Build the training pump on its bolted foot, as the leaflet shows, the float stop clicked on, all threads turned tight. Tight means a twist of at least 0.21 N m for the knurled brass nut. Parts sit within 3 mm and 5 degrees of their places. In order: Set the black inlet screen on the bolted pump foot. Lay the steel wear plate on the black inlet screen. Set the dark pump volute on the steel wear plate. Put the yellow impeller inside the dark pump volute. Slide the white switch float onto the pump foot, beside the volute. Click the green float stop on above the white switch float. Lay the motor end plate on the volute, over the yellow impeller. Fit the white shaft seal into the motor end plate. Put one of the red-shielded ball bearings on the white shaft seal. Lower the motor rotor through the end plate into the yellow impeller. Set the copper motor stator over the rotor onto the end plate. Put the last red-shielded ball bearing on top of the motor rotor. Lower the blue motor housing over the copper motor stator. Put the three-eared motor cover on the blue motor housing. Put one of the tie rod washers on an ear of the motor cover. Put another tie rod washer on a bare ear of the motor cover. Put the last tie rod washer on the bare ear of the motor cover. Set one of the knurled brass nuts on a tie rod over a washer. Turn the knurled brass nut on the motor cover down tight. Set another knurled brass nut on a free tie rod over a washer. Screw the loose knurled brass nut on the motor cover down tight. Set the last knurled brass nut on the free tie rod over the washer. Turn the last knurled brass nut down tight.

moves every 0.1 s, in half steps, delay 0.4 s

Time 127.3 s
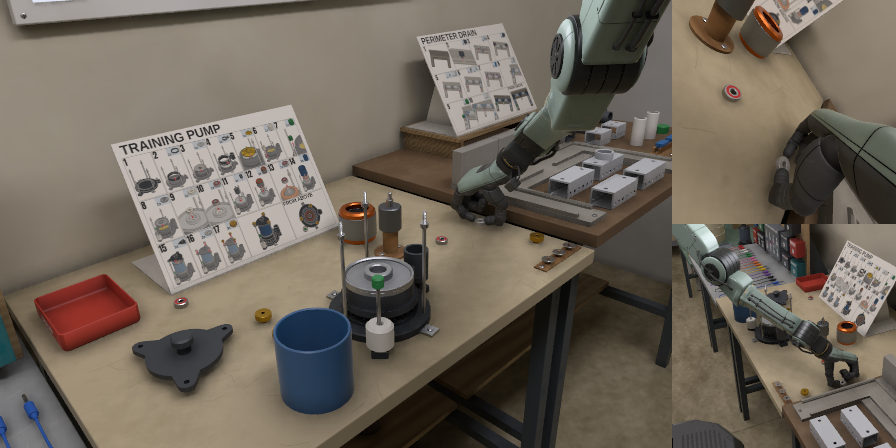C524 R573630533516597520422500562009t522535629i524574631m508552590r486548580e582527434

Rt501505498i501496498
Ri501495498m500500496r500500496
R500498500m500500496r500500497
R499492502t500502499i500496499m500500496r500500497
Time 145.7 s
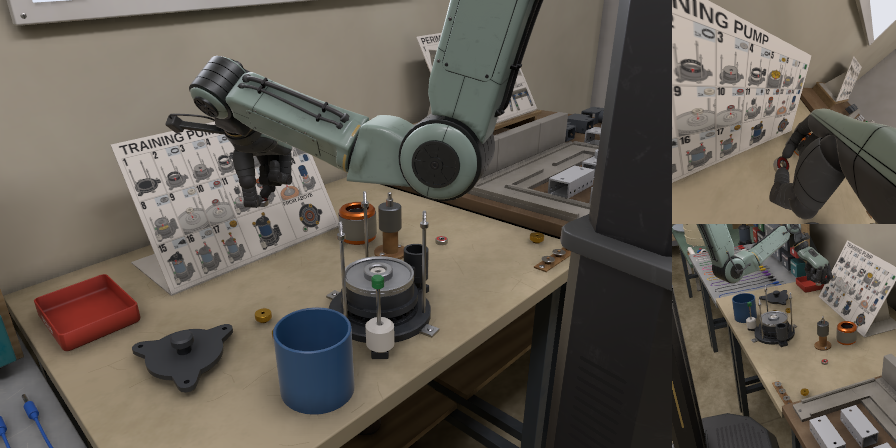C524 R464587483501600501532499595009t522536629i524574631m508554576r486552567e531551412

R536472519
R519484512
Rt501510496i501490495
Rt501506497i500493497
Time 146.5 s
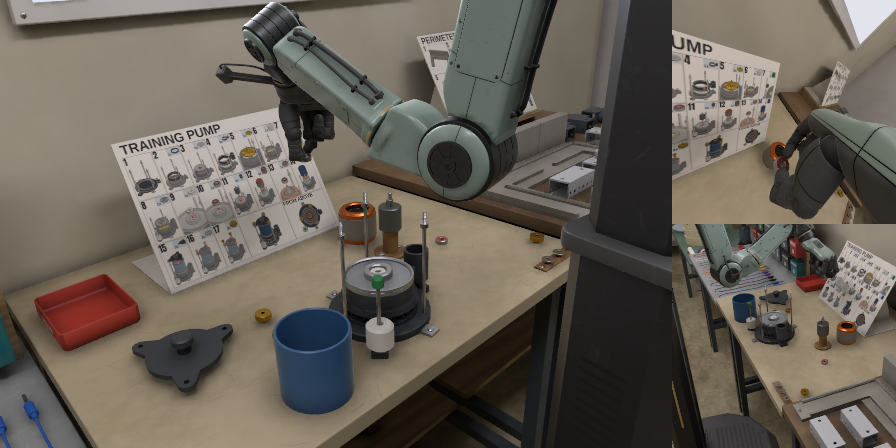C524 R481574492503600501532498595009t522536629i524574631m508554576r486552567e536552413

B478500500
B467500500
B457500500
B450500499
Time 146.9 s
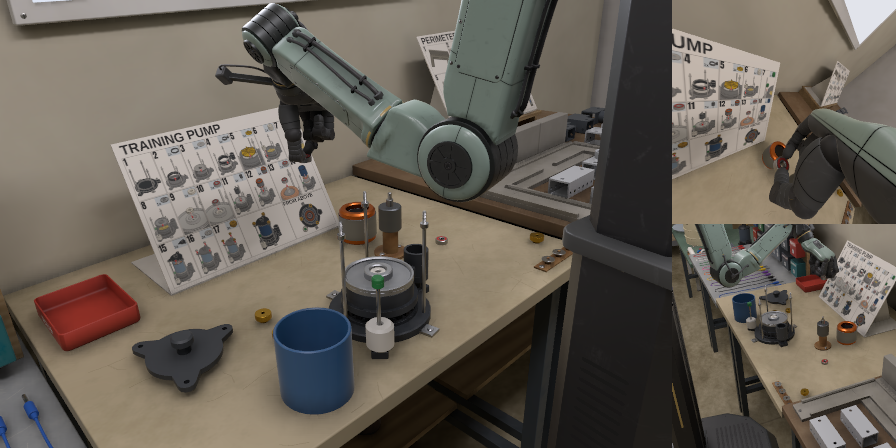C524 R482574491503600501532498595009t523535629i524573631m508554576r486552567e537552411

B446500499
B445500499
B445500500
B449500500
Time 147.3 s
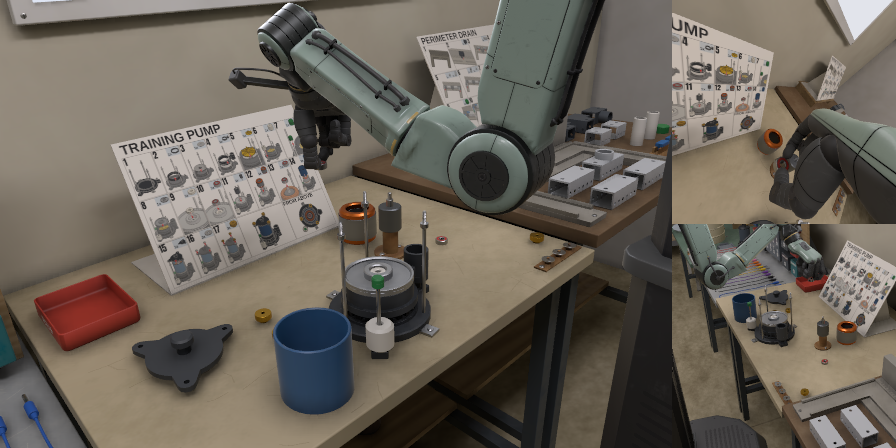C524 R492574475503600501532498595009t523535629i524573631m508554576r486552567e547552396

B455500500
B464500499
B474500499
B485500500
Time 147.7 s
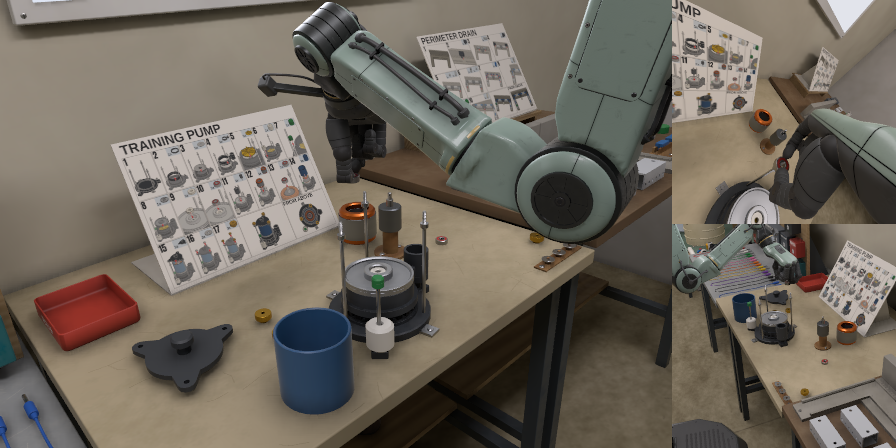C524 R505574455503600502532498595009t523535629i524573631m508554576r486552567e560552376

hold
hold
hold
hold
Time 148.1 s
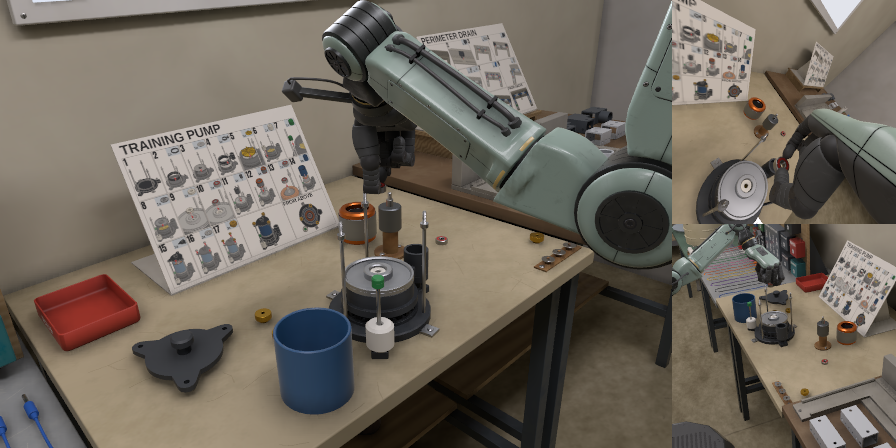C524 R512574445503600502532497595009t523535629i524573631m508554576r486552567e567552366

hold
R498518499
R495540504
R496556505
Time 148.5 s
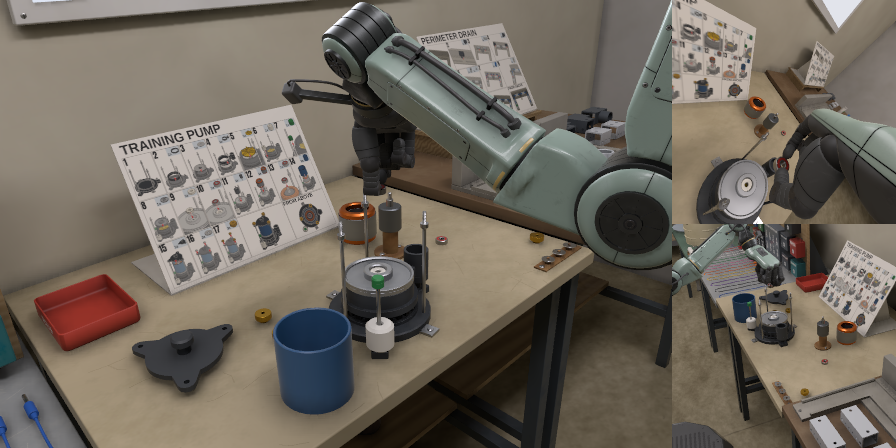C524 R511574446503600501532498595009t523535629i524573631m508554576r486552567e567552366

R499564502t500507497i501493496
R501568498t501508497i502492496
R501568498t501509496i502491495
R500568500t501510496i502490495
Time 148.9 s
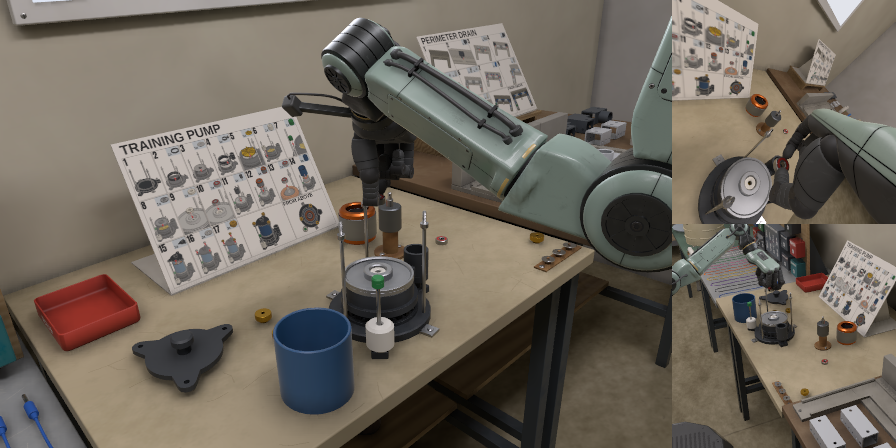C524 R511582446503600501532498595009t523535629i524573631m508554576r486552567e568552365

R500566500t501511495
R500548500500498500500i502489494
R500528500
R501514498
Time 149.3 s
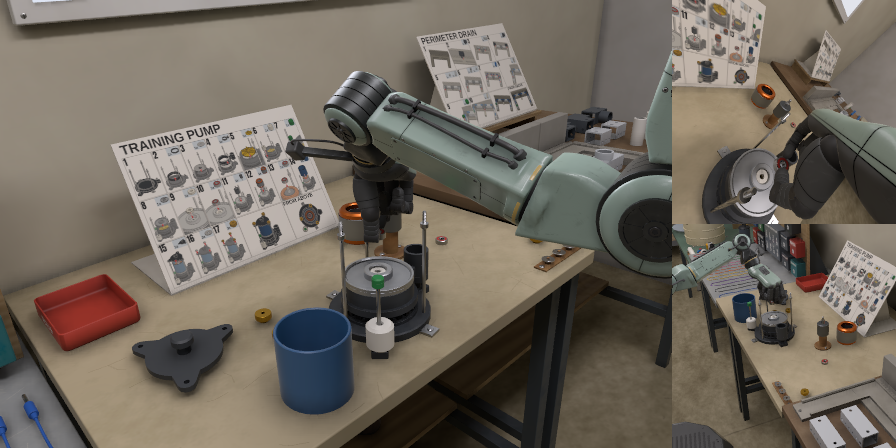C524 R511597446503600501532498595009t522535629i524573631m508554576r486552567e571553363

R501508498t501508497i501492496
R500504500t501505498i501494497
hold
hold
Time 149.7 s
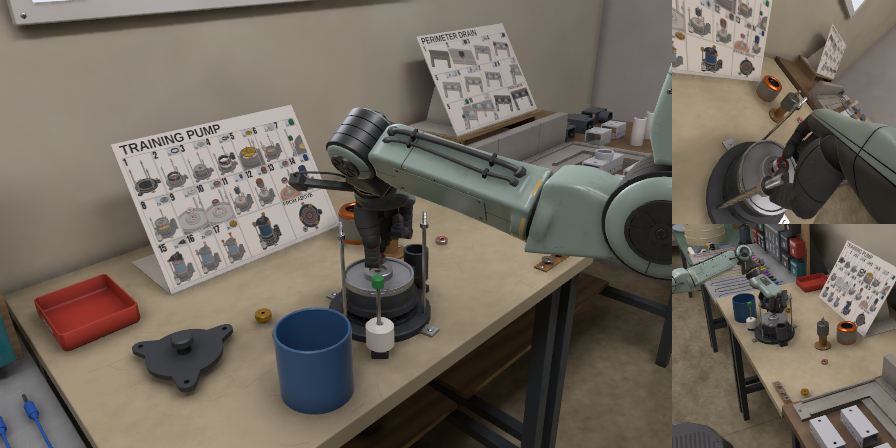C524 R511605446503600501532498595009t522535629i524573631m508554576r486552567e571553362

R500500500
hold
hold
R499508502
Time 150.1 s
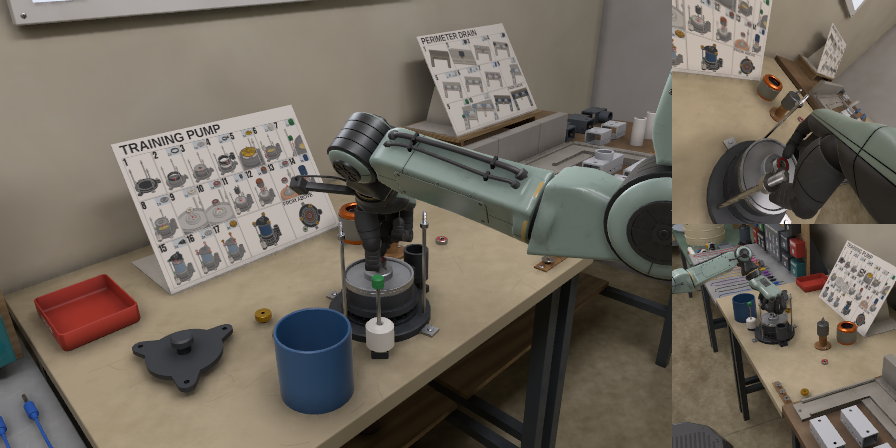C524 R511605446503600501532498595009t523535630i524573631m508554576r486552567e572553362

R499516502
R499516502
R500512500
hold
R502504501t501506497
Rt501507497i501493496
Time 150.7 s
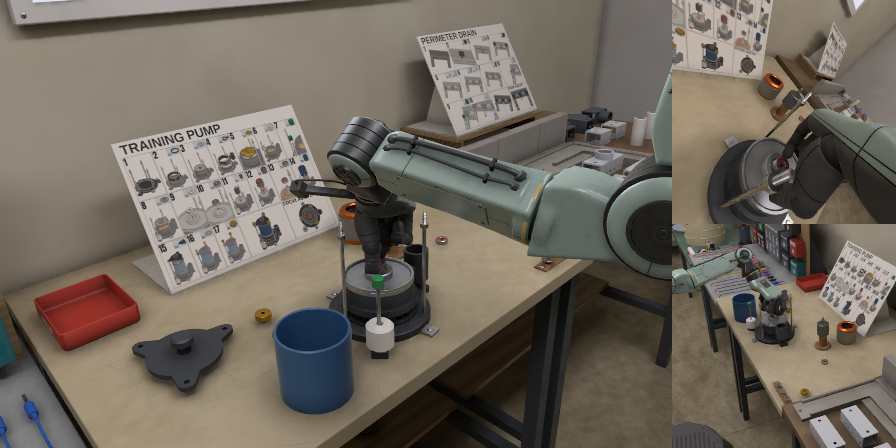C524 R511608446503600501532498595009t523535630i524573631m508554576r486552567e571553363

Rt501508497i501492496
R500504500t501507498i501493497
Rt500502499i500498499
Rt500499500i501500500
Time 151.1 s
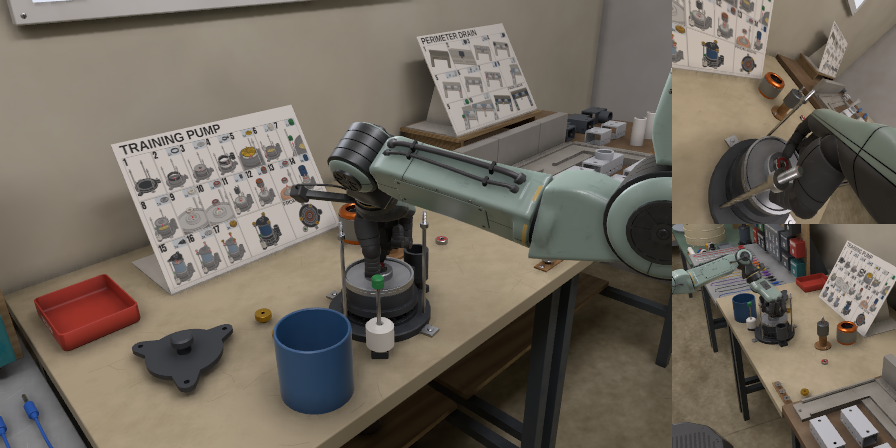C524 R511608446503600501532498595009t523535629i524573631m508554576r486552567e571553363

Ri500501500
Rt500498500i500501500
Ri499502500
Rt500496500i499504500
Rt500493502i499509500m500499504r500499503
Rt500495500i499509500m500499507r500499506
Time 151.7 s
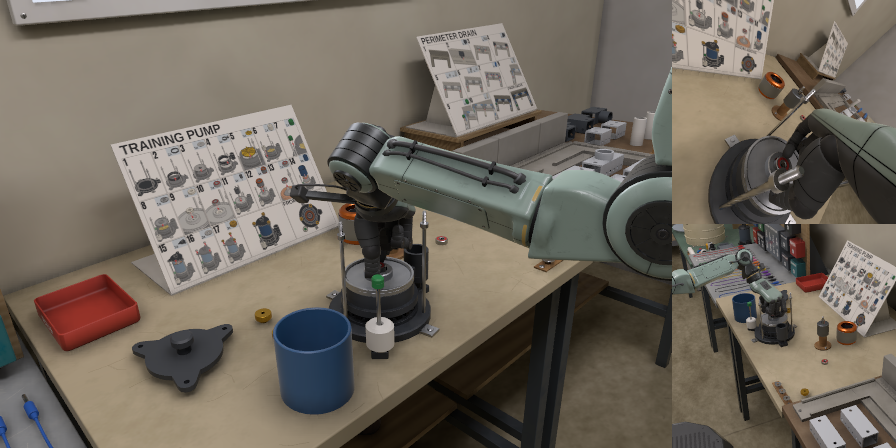C524 R511609446503600501532498595011t523534629i524574631m508554576r486552567e571553363

Rt500499500i500507500m500500507r500499506
R500498500t500501499i500501500m500500507r500499506
R500486500i500498500m500500506r500499505
R500470500t500502500m500499505r500498505
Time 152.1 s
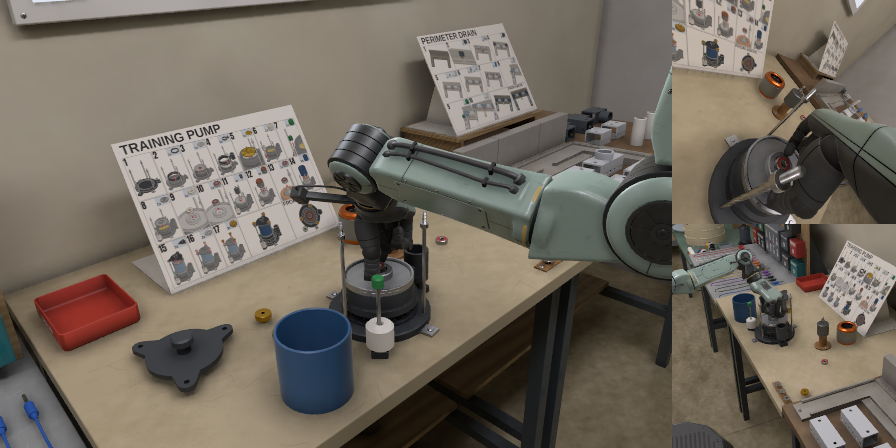C524 R511609446503600501532498595020t523528630i523583631m508553580r487551571e571553363

R500452500
R500440500i500499500
R500434500
R500432500
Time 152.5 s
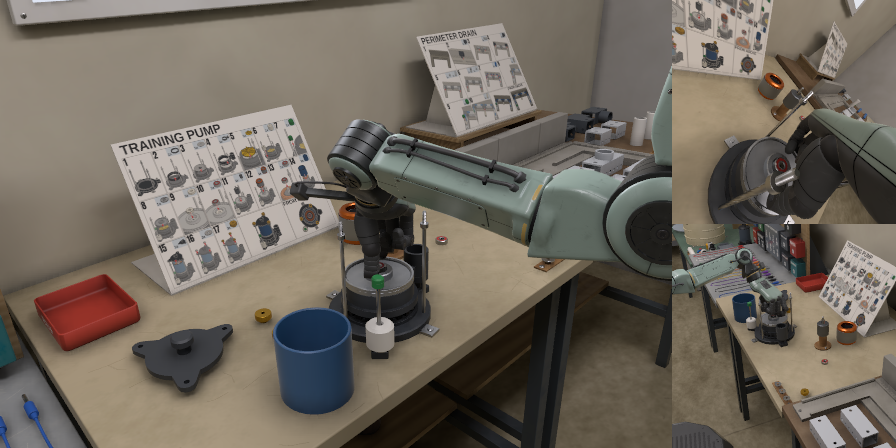C524 R511606446503600501532498595019t522530629i523583631m508553588r487549578e571553362

R500434500
R500436500
R499450502
R499466502
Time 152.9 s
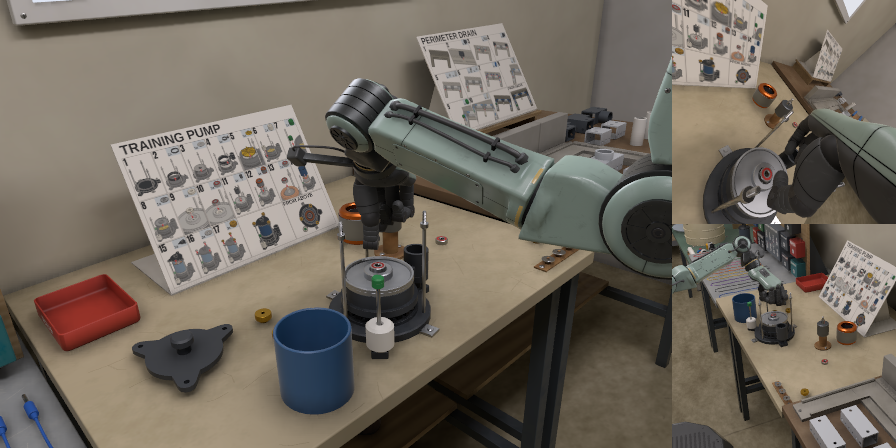C524 R511591446503600502532498595017t523531629i523582631m508552589r487548579e570553363

R500484500
R500494500
hold
hold
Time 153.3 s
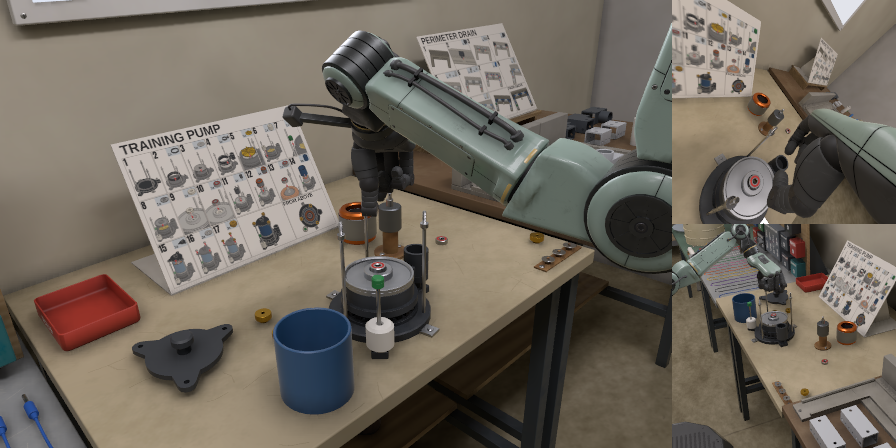C524 R511580446503600501532498595017t523531629i523582631m508552589r487548579e568552365

hold
Rt500497504i500505506m499500505
Rt500486515i501518517m499502525
Rt501469519i503532518m498527549
Rt498464513i504531510m500565551
Rt498472503i507522501m501561531
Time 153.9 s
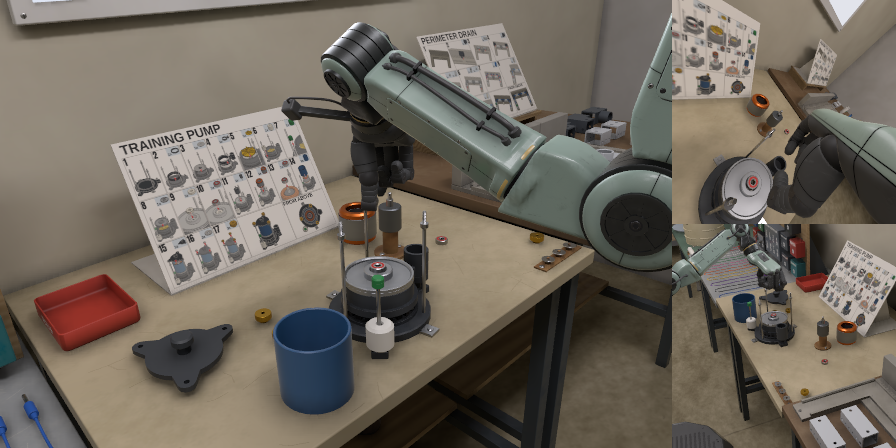C524 R511580446503600501532498595018t523530630i523583632m508552590r487548579e567552366

Rt497487498m502541509
Rt498495498m501519500
hold
Rt500499500
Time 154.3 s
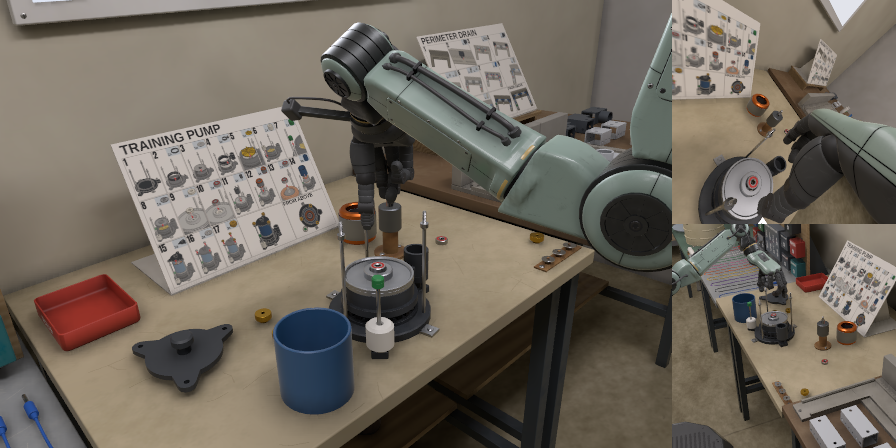C524 R511580446503600501532498595103t521492649i527621650m507607649r487548579e567552366

hold
hold
hold
hold
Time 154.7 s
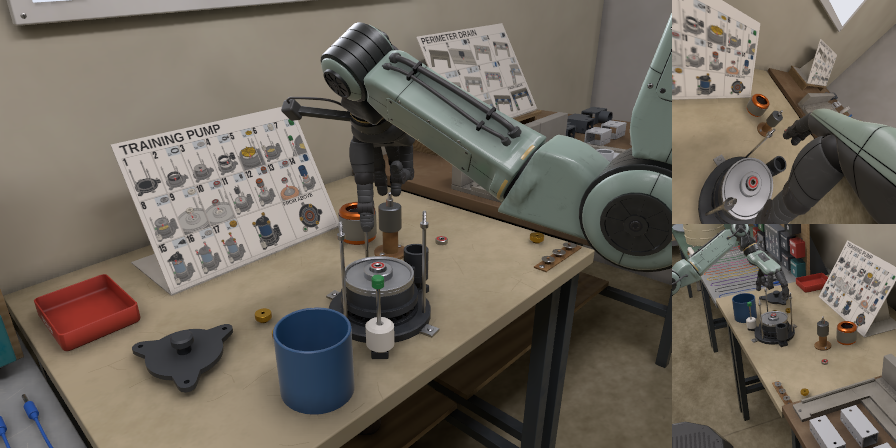C524 R511580446503600501532498595115t520487647i530625649m508626650r487548579e567552366

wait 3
R502498501t500502500i500499500m500499500
R508494513t500508501i500494501m500495500
R516490529t500511501i500490501m500492500
R524492552499498502500t499512500i500489500m500490500
R526498569499494502500t499511500i500490500m500490500
R523504579502492501500t500511500i501490500m500490500
R514506585502492501500t500511500i501490500m500489500
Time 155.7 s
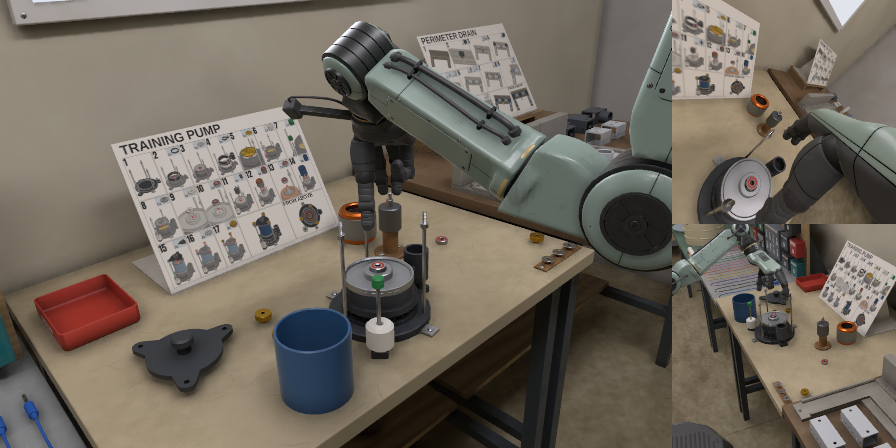C524 R512579448503600501532498595109t520493648i530620650m508623649r487548579e567552367

R507506588502492501500t500511500i500490500m500489500
R505508588502490501500t500504500i500495500m500489500
R505506588500490503500t500503500i500495500m500495500
R506504589500492503500t500503500i500496500m500495500
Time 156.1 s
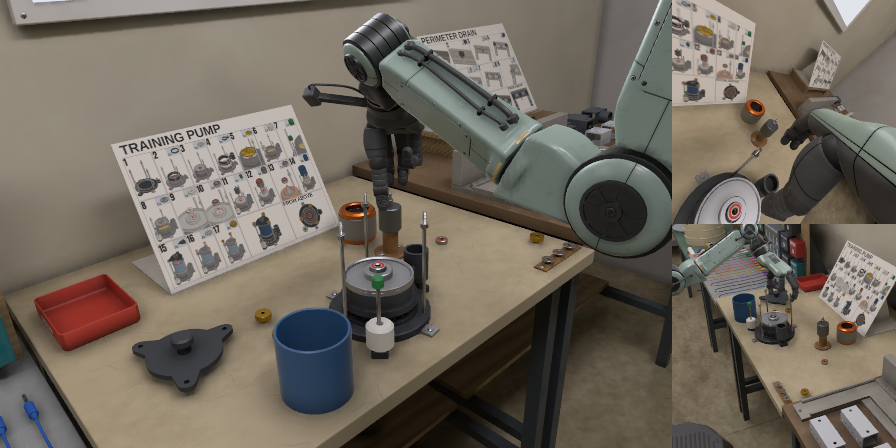C524 R517579464502600500527499596081t519507649i531606650m508609649r487548579e565550374

R507502588502492501500t500501500i500499500m501500500
R506502582502492501500t500507500i500497500m500496500r500500498
R504514565t500501500i500499500m500498500r500500501
R504526545503498502500t500505500i500496500m500497500r500501500
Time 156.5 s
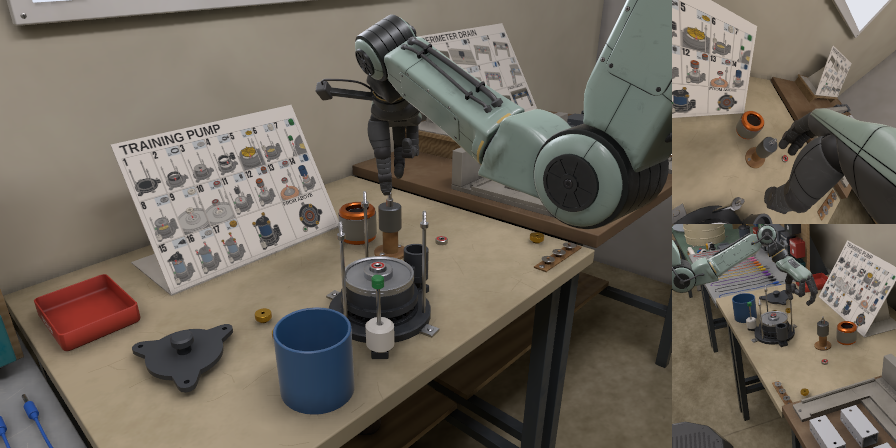C524 R518580483501600499520501598064t519515648i531597650m508598650r487548579e561547386

R502528521503498502500t500498500i500499500m500499500r500500501
R499520504i500501500
R498514499i500501500
R498508499
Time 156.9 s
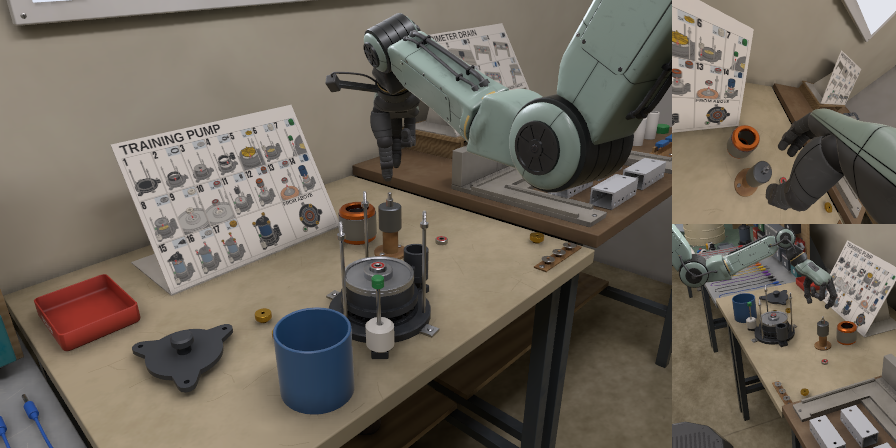C524 R519583499501600499516501599057t519519649i531595650m508595650r487548579e559543396

R500504500
hold
hold
R500500500
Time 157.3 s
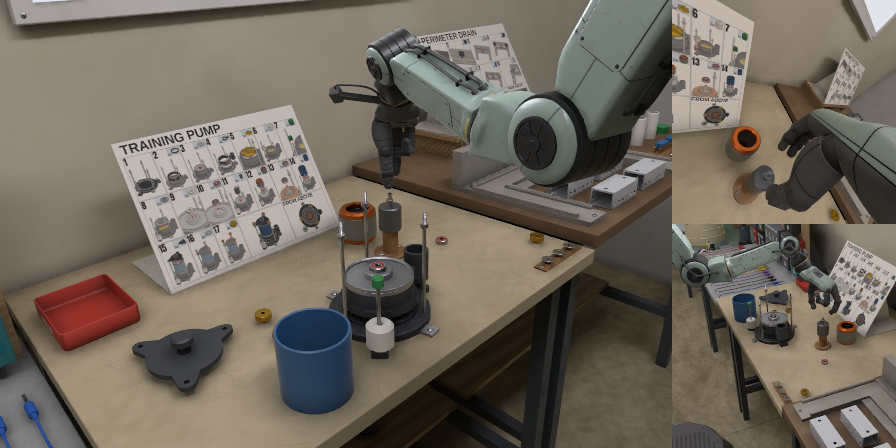C524 R519587501500600500515500599057t519518649i531594650m508594650r487548580e559543395

hold
hold
R500516500
R500532500498500499500
R501540498
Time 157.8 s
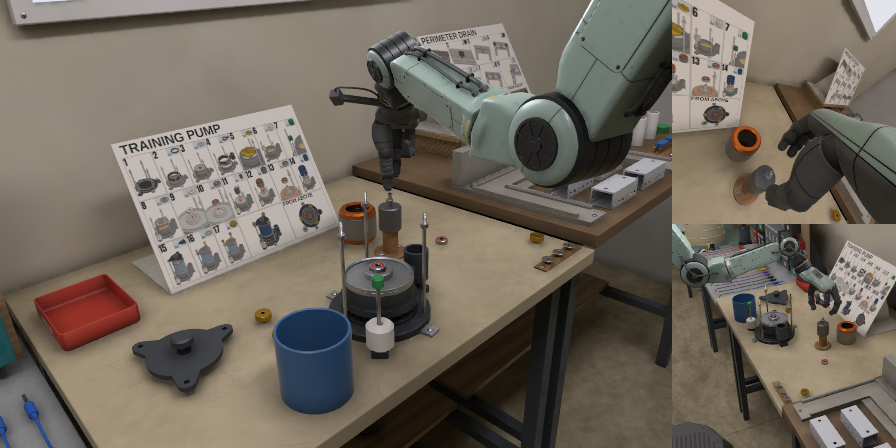C524 R519587501500600500515500599058t519518649i531594650m508594650r487548580e559543395

R500542500
R500544500
R500542500
R501538498
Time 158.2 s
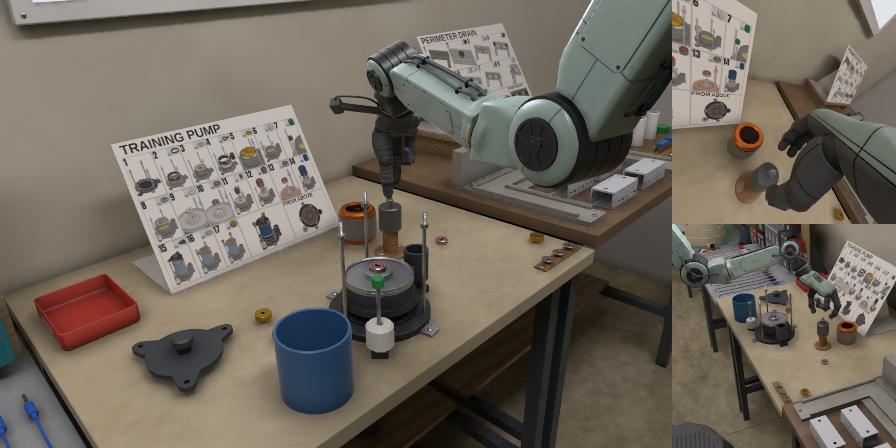C524 R519593501500600499515501599058t519518649i531594650m508594650r487548580e559543395

R501534498
R500524500
R500516500
R500508500
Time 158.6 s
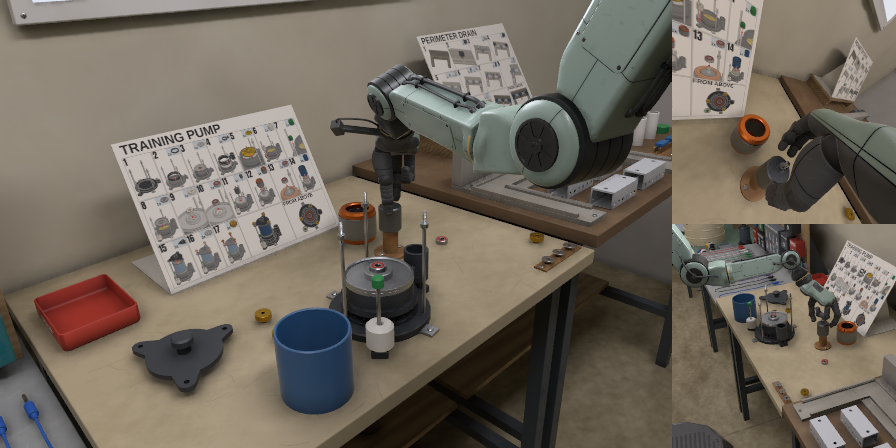C524 R519602501500600499515501599058t519517649i531594650m508594650r487548580e560543395

hold
hold
Rt500504500i500496500m500497500
Rt500505500i500495500m500495500
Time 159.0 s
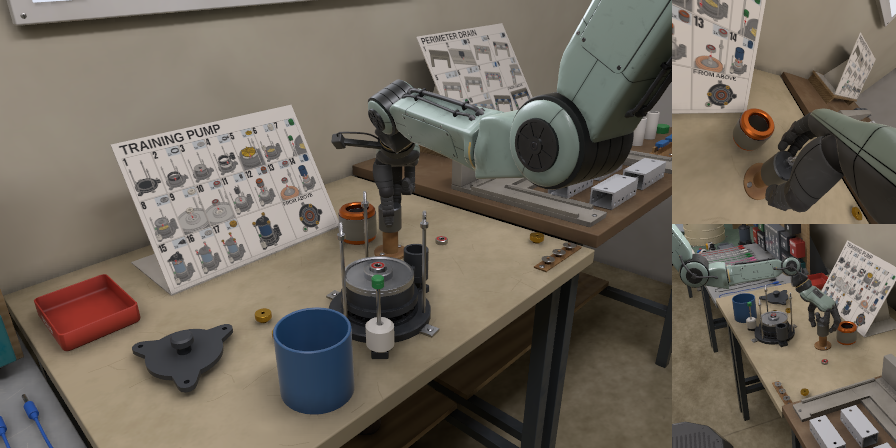C524 R519606501500600499515500599058t519517649i531594650m508594650r487548580e560543395

Rt500505500i500495500
Rt500504500i500494500m500496500
Rt500504500i500494500m500496500
Rt500504500i500494500m500496500
Rt500504500i500494500m500496500
Rt500499500i500499500m500496500
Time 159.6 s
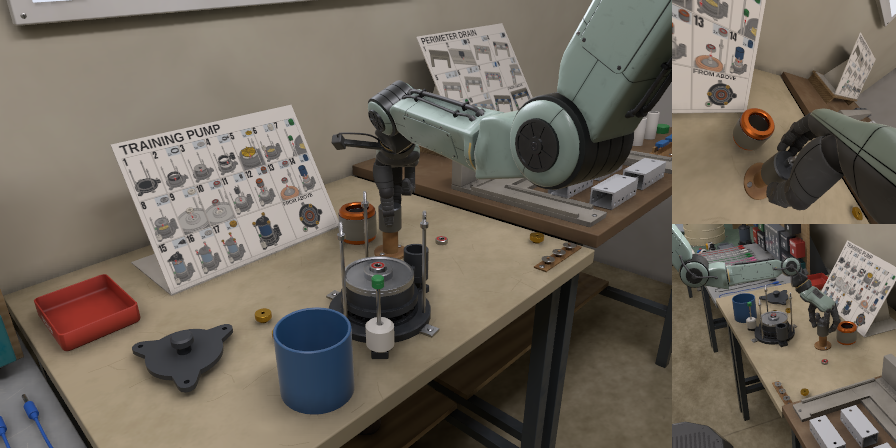C524 R519606501500600500515500599048t519522649i531589650m508590650r487548580e560543395

Rm500495500
Rt501512498i499493498m500496499r500500499
Rt502524495i498487497m500492497r500500496
Rt502524495i498487497m500492497
Ri499487497m500491497r500500496
Ri499486497r500500497
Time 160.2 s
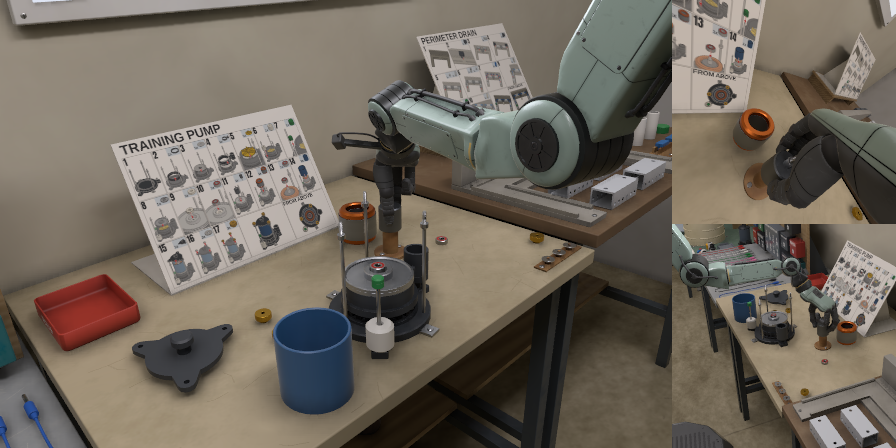C524 R520606501500600500515500599040t520525649i531583650m508584650r487548579e560543395

R500494500r500500497
R500486500i498487497r500501497
R500472500t502524494i498486497m499490497r500501497
R499458502t503528493i497485496m499489496r500501497
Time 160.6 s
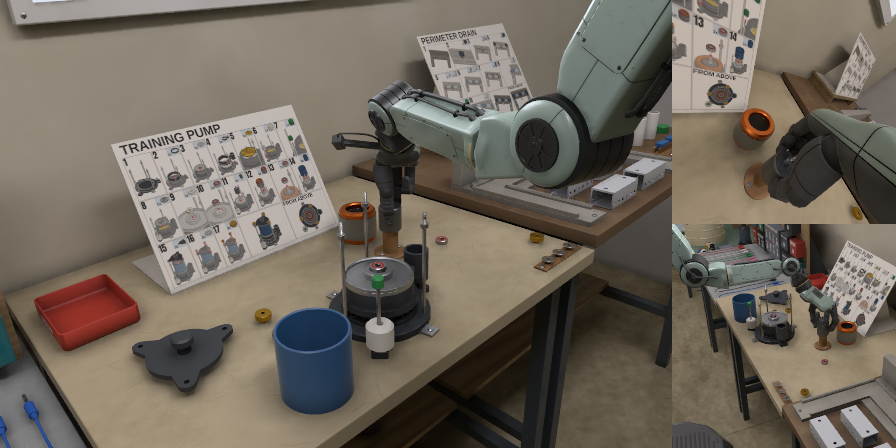C524 R520606501500600500515500599037t520526649i531583650m508583650r487548574e560543395

R500446500t503531491i497483495m500487495r500501497
R500442500t503532491i497482495
R500448500m500487495r500501498
R500458500r500502499
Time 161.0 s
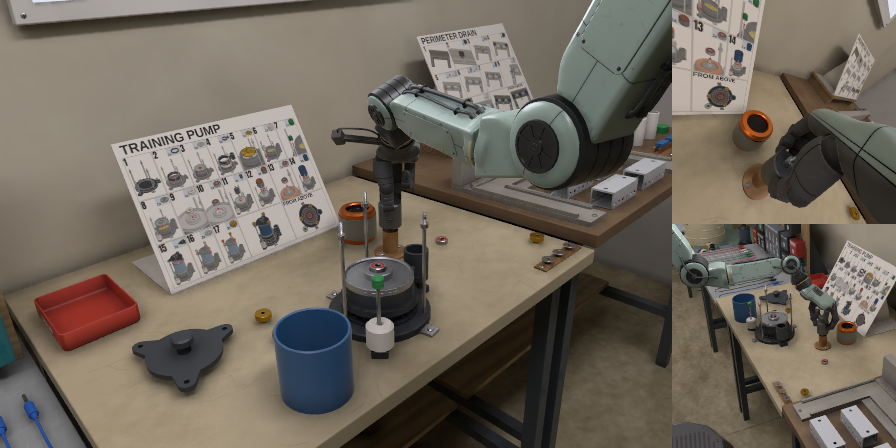C524 R519602501500600500515500599037t519527649i531583651m507583650r487549570e560543394

R500470500
hold
hold
hold
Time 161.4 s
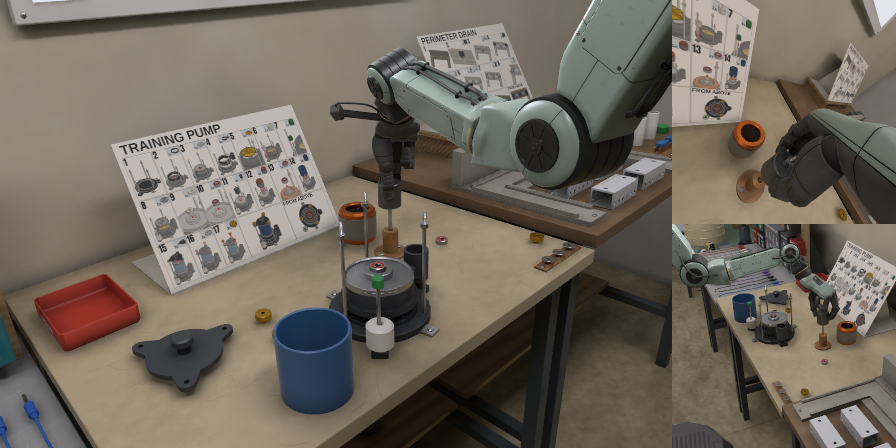C524 R519592501500600500515500599037t519527649i531583650m508583649r487551568e560543395

hold
R498478489500494500500
R496460475500486500500
R493448455500476500500
R492446440500470500500
